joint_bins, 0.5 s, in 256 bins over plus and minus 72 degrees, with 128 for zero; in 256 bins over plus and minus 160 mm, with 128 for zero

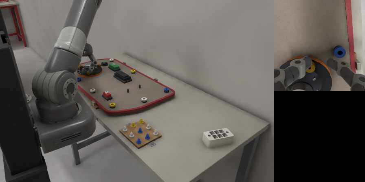R joints -36 45 40 91 -50 66 -104, 330 536 938, 0 0 -100, -99 15 0, 30, tips 0 -28 176, 30 125 157, 0 26 178, -30 123 159. Torso joints 763. Base. Camera -54 -757 1516, 44 76 -48, 86 -51 -2

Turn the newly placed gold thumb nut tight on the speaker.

121 134 128 119 124 134 130 35 128 129 128 128 128 128 128 128 128 128 128 128 127 128 128 128
